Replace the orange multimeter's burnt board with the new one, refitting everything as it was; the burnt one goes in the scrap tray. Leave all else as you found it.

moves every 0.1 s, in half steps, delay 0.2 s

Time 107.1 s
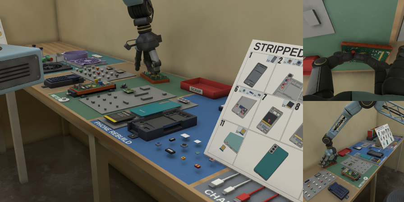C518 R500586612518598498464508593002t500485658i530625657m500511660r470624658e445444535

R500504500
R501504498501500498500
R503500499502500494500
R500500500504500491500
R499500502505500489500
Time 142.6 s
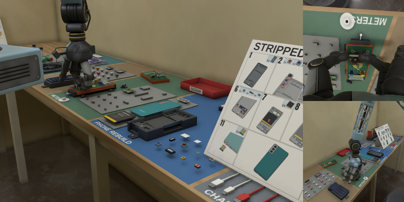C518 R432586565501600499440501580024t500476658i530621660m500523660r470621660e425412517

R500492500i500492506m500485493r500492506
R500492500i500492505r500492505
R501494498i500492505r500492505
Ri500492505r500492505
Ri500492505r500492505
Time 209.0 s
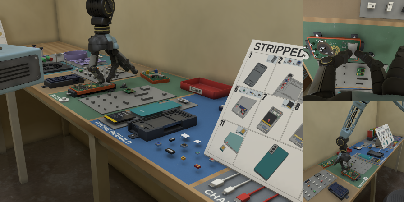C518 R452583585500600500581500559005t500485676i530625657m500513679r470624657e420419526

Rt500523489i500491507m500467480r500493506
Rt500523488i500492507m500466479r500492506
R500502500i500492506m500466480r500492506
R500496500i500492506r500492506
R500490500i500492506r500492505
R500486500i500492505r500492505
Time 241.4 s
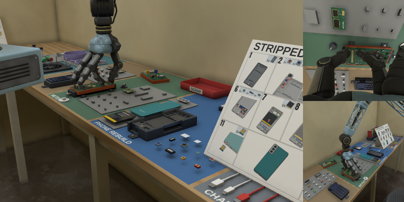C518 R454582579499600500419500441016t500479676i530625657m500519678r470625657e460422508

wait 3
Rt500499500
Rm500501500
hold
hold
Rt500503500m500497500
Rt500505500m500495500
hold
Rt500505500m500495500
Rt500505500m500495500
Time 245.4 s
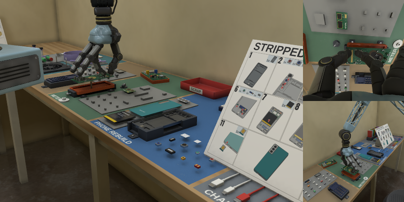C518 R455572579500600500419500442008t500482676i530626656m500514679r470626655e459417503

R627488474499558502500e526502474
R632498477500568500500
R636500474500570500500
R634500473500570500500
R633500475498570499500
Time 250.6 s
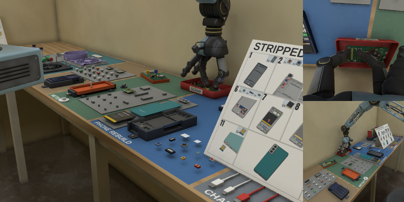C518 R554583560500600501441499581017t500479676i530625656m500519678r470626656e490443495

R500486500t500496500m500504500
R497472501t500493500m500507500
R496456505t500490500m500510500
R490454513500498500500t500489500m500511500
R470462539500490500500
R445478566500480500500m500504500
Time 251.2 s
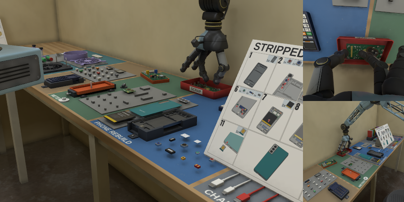C518 R554577561500600501441499581032t500472676i530625657m500527678r470625657e488440495

R430490587498464499500
R424496596498450499500
R420500598500442500500
R420500598500440500500
R421502597500438500500
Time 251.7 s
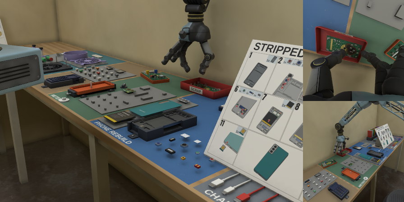C518 R538572580500600500420500560044t500465676i530625657m500532678r470625657e482439501

R422502599500438500500
R422500599500438500500
R421500597500440500500
R421500597502440501500
R422502595502442501500
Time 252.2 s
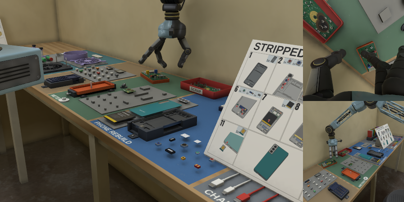C518 R518572606500600500400500508044t500465676i530625657m500532678r470625657e477445513

R428502591500452500500
R434506583500466500500
R450520561501482498500
R467530540503492499500
R484530521
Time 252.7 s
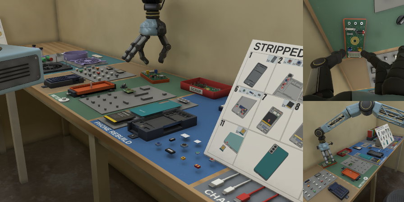C518 R499573629500600499406499466044t500465676i530625657m500532678r470625657e470457526

R495522507
R500510500
R501502498
hold
hold
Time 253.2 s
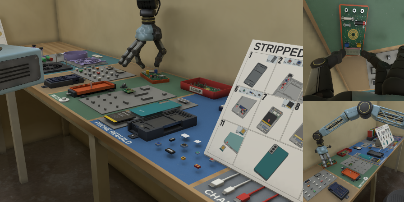C518 R496579633500600500407500465044t500465676i530625657m500532678r470625657e467462531

hold
R500510500
R500520500
R500522500
R500516500
R500512500
R500510500
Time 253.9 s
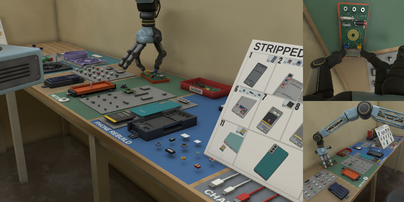C518 R496582633500600500406500465044t500465676i530625657m500532678r470625657e468464531

R500506500
R501504498
hold
hold
hold
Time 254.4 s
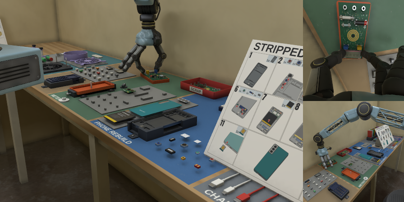C518 R496584633500600500406500465044t500465676i530625657m500532678r470625657e468465532

Rt500500501
hold
Rt500499501
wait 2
Rt500504500m500496500
Rt500505500m500495500
R498502499t500505500m500495500
Rt500505500m500500499
Rt500505500m500501500
Rt500506500
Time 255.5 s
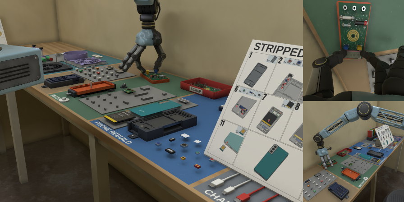C518 R496584632500600501406501465038t500469676i530625657m500530679r470625657e468465532

hold
Rt500506500
Rt500504499i500499501m500493499r500499501
Rt500512496i500494505m500479494r500494505
Rt500520491i500493506m500466487r500493506
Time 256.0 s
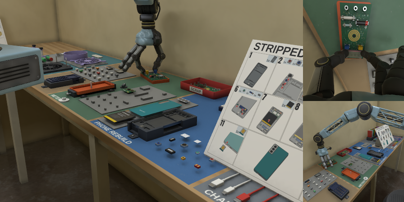C518 R496584633501600501406501465035t500474676i530625657m500532679r470625657e468465532

Rt500524490i500493506m500464485r500493506
R501502498i500492506r500492506
R501496498i500492506r500492506
R500490500i500492506r500492506
R500486500i500492505r500492505
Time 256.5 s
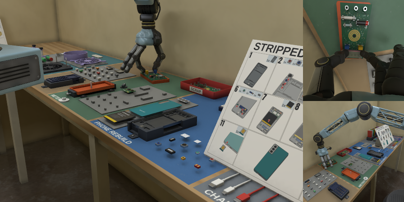C518 R496584632500600500406500465033t500474676i530615665m500530678r470615665e468465532

R500488500i500492505r500492505
Ri500492505r500492505
Ri500492505r500492504
hold
hold
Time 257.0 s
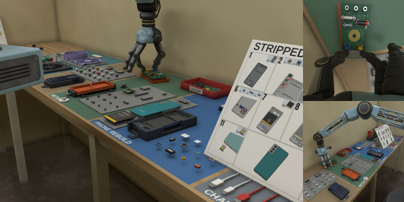C518 R496582632500600500406500465033t500474676i530604672m500530678r470604672e468464531

R500488500i500499500r500496502
R498472499
R493452495
R482442486500506500500i500498501r500498501
R457452468498526499500
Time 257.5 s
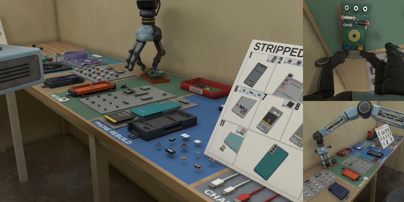C518 R496578632500600500406500465033t500474676i530599675m500530678r470596676e467462531

R430470450497546501500
R413488439500562500500
R411494433500574500500
R409498432497580501500
R409498434497580501500
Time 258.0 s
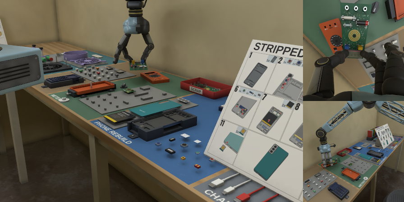C518 R481570621501600501400501500033t500474676i530597676m500530678r470595676e461443525

R411500433497578501500
R417498436497574501500
R424500443497564501500
R434502452500552500500
R444510458500536500500
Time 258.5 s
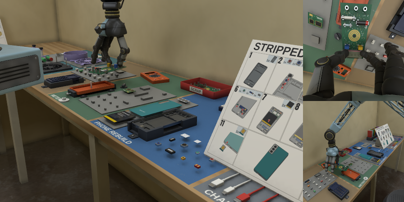C518 R458570604500600499423500564033t500474676i530597676m500530678r470595676e444424521

R454516465497520501500
R472520479497508501500
R484516491
R495510496
R500504500499500502500
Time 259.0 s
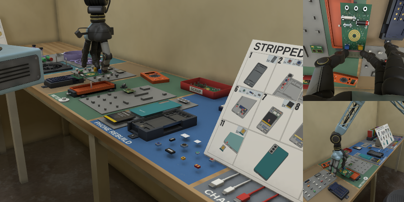C518 R446574596500600499441501581033t500474676i530597676m500530678r470595676e433418520

hold
hold
hold
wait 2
R505498485
R507498468
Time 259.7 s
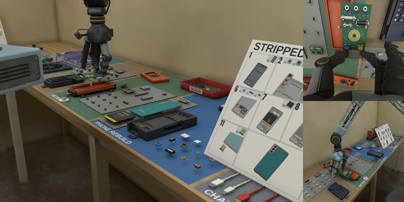C518 R446575596499600499441501581033t500474676i530597676m500530678r470595676e434419521

R511498455
R510500448
R508504456500500500500
R507506468
R505512483e495500502
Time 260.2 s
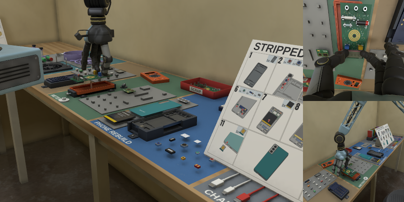C518 R448575587499600499441501580033t500474676i530597676m500530678r470595676e435415517

R502518494e495506511
R498524499e500514515
R500530500e504518517
R500526500e503514512
R500514500e503508508
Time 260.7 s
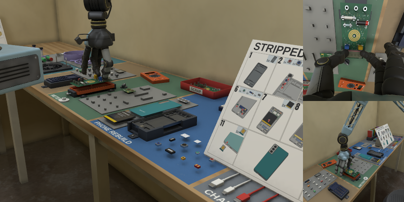C518 R449578583499600499441500581033t500474676i530597676m500530678r470595676e435416517

R500506500e501502503
Re501502503
hold
hold
hold
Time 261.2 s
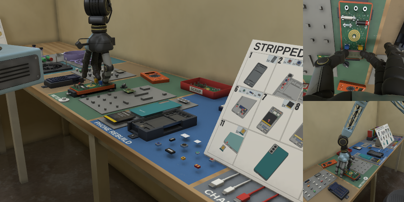C518 R449582583499600499441500580033t500474676i530597676m500530678r470595676e436418519

hold
hold
R501502498
hold
hold
R499504497
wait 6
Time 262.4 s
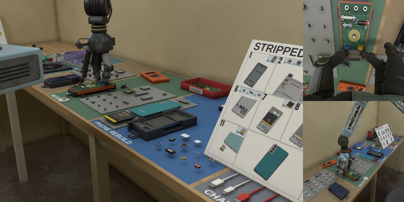C518 R449582583499600500441500581033t500474676i530597676m500530678r470595676e436418519

hold
R501500498
hold
R501502498
R501504498
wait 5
R501500498t500521491i500502499m500467486r500502498
R501498498t500509496i500513492m500480494r500514492
Rt500496499i500517490m500496499r500522487
R501496498t500491500i500522485m500502500r500521487
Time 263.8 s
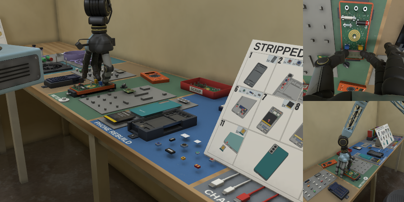C518 R449582583499600499441500581033t500474676i530598675m500530678r470596676e436418519

R501490498t500490500i500516489m500503500r500515489
R501486498t500493501i500512491m500503500r500511491
R500484500
R500486500
hold
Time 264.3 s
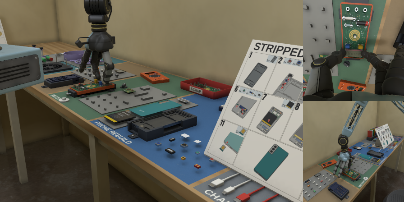C518 R449580582499600499441501581044t500465676i530624658m500533678r470623658e435416518

R500496500i500502498m500499500
hold
hold
R500488500t500504500i500502498m500497500
R496476494t500508500m500493500
R475468472t500506500m500495500
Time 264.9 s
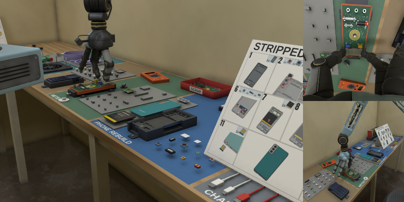C518 R449579582499600499441501581044t500465676i530622659m500532678r470624657e435416517

R449472445t500506500m500495500
R430482424501500498500t500505500m500495500
R420494413t500509497i500501499m500486496r500498502
R417500410500500500500t500501500i500503497m500499500r500501500
R417502410t500504499i500503497m500495499r500500501
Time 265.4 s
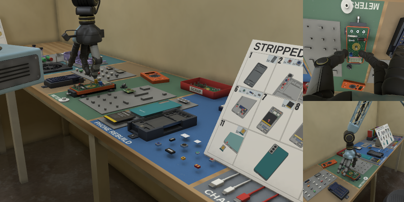C518 R438572570500600500441500581027t500474676i530622660m500524678r470624657e429407510

R424512415t500499501i500505496m500504502r500501499
R436524427
R461540455r500501499
R484548482i500501499r500504497
R498542499
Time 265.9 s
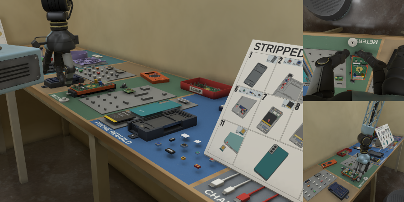C518 R419576549500600500441500581022t500476676i530624657m500521678r470622660e417400504

R502528501r500502498
hold
hold
hold
R500500500
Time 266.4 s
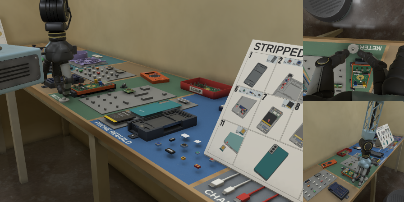C518 R418584548500600499441500581023t500476676i530625657m500522678r470625656e417405511

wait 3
R499508502
R497518501
R497520501502498501500
R500516500
R500510500
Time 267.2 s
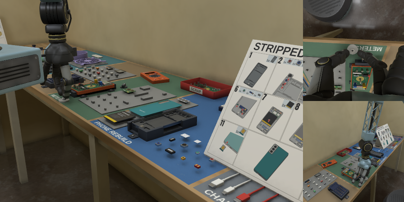C518 R418586549500600499441500581023t500476676i530625657m500522678r470625656e417406513

R500508500
R500506500
R500504500
hold
hold
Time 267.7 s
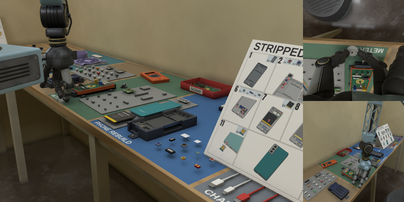C518 R418588549500600500440500580023t500476676i530625657m500522678r470625656e417408515

hold
R500502500
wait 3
Rt500503500m500496500
Rt500505500m500495500
Rm500495500
Rt500504500m500494500
Rt500499500m500494499
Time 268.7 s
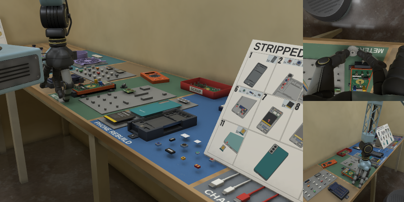C518 R418589549500600500440500580019t500478676i530625657m500520678r470625656e417409515

Rm500494499
Rt500501500m500497499
Rt500511496i500496503m500486494r500496504
Rt500520492i500493506m500474487r500493506
Rt500525489i500493506m500464480r500493506
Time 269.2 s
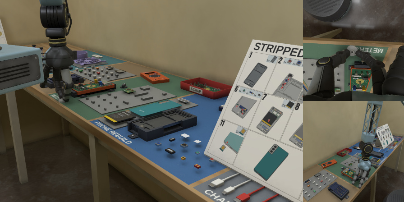C518 R418588549500600500440500580015t500478676i530625657m500516678r470625656e417408515

R501500498i500492506r500492506
R501494498i500492506r500492506
R500488500i500492506r500492506
R500484500i500492505r500492505
R500488500i500492505r500492505
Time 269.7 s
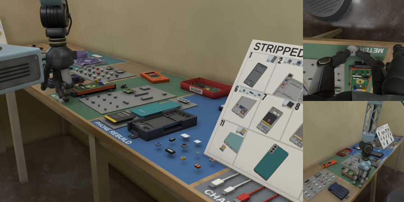C518 R418588549500600500440500580014t500479676i530614665m500516678r470615665e417408515

R500494500i500492505r500492505
Ri500492505r500492505
hold
hold
R501488498
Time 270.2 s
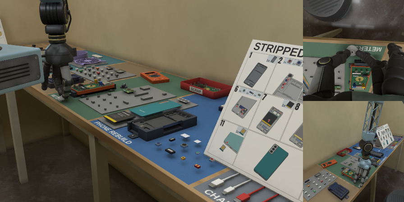C518 R418586549500600500440500580014t500479676i530603673m500516678r470603673e417406513

R501474498
R502452501
R506440507
R526448531
R548466560
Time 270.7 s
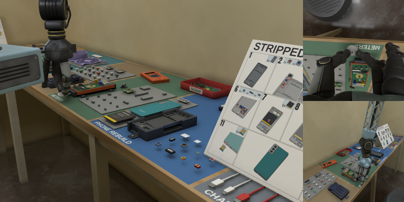C518 R418581549500600501440500580014t500479676i530599675m500516678r470600675e417403508

R568486584498502499500
R574496591
R571500587e536534533
R565504581e532534531
R553510564e527532529
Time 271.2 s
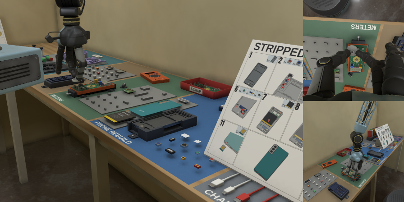C518 R430572564500600500441500580014t500479676i530599675m500516678r470600675e424403507

R538516547e521528527
R523518527
R510516511
hold
hold
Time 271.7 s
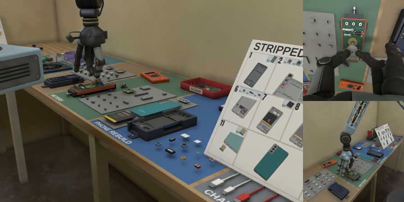C518 R443575580500600499441500581014t500479676i530599675m500516678r470600675e431412514

R498500499
hold
hold
hold
hold
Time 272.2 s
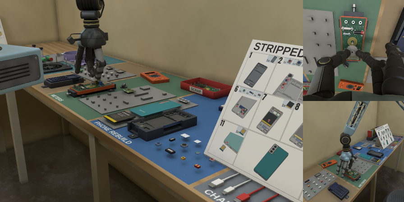C518 R443577580500600500441500581014t500479676i530599675m500516678r470600675e431412515

R491500492
R480502485
R477504483
R481504488
R490504493
R496504498
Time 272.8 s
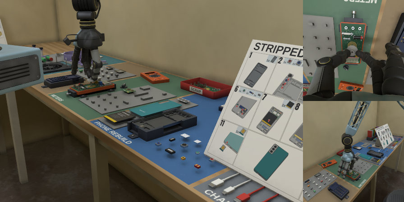C518 R439577577500600500441500581014t500479676i530599675m500516678r470600675e430411514

R500504500
R500506500
R500504500502500501500
R500504500
hold
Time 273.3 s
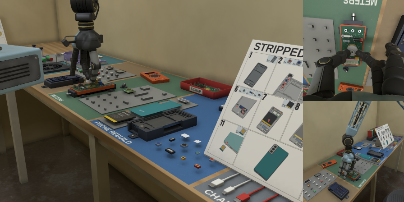C518 R438578577500600500441500581014t500479676i530599675m500516678r470600675e429412515

hold
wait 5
R500510500
R500520500
R500522500
R500514500
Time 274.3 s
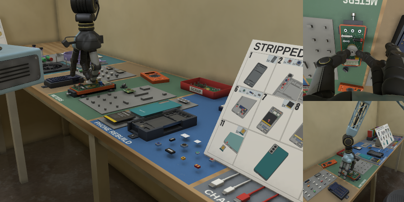C518 R438579577500600501441499581014t500479676i530599675m500516678r470600675e429412515

hold
hold
hold
hold
hold
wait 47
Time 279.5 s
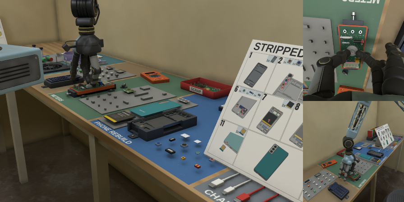C518 R438582577500600501441499581014t500479676i530599675m500516678r470600675e430414517

hold
hold
hold
hold
hold
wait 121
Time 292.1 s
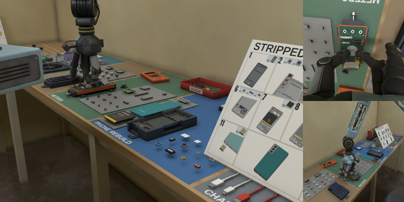C518 R438582577500600501441499581014t500479676i530599675m500516678r470600675e430414517

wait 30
Rr500499500
Rt500521491i500503498m500469484r500502498
Rt500511495i500512492m500484492r500513492
R500498500t500500499i500520487m500501498r500518489
Rt500497500i500516489m500506500r500519487
Rt500496500i500515489m500507500r500514489
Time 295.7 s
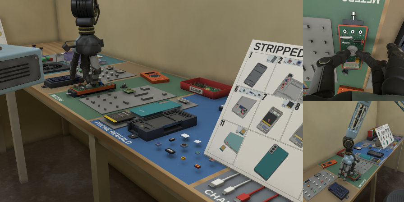C518 R438582577500600501441499581014t500479676i530606671m500516678r470606671e430414517

Rm500506501r500509492
Rm500502500
hold
Rt500500501
hold
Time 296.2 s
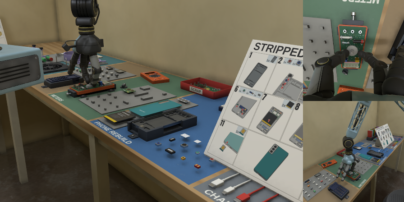C518 R438582577500600501441499581024t500475676i530624658m500522678r470624657e430414517

R500496500t500501500
R500488500
R500484500
R500484500
R500488500
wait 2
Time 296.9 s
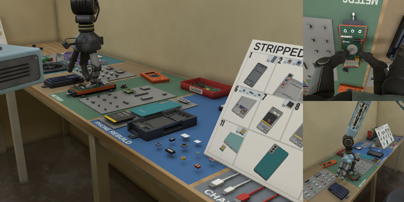C518 R438580577500600501441499581023t500476676i530624657m500522678r470625657e430412516

hold
R502488501t500497500m500502500
R508474506500498500500t500494500m500506500
R534468523500490500500t500491500m500509500
R562472544500476500500t500489500m500511500
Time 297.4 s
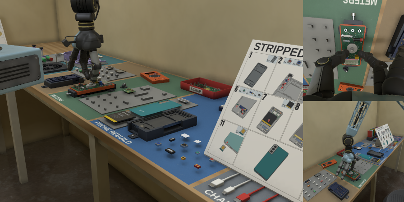C518 R439577577500600501441499580025t500475676i530624657m500523678r470625657e429411515

R589484562498456499500t500488500m500511500
R600494571500438500500t500489500m500510500
R605502576500428500500
R605502574500426500500t500496500
R605500574500424500500m500501500
